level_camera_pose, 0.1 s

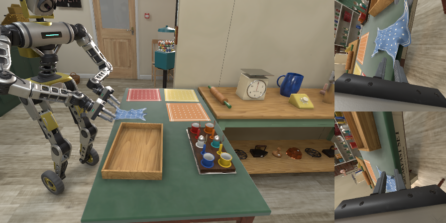R -285 516 880, 82 58 6, -57 82 -5, 22. L -298 516 1050, 78 53 -32, -57 82 -4, 22. Base. Camera 543, 2 46 89, 100 -4 0
R429629470582558506443582495022 L425629512578553468443582496022 B500500500

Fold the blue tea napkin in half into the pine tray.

R428629470582557506443582496014 L425630512578553468443582496014
